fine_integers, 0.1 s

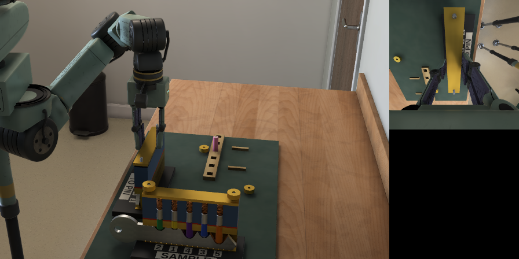R 526 -71 156, 0 0 -100, -99 15 0, 31. Base. Camera 616 -1220 744, 1 90 -44, 100 0 2
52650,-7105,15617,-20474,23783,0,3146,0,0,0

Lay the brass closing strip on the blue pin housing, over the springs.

52771,-7056,15603,-20487,23780,3,2181,-12,13,1
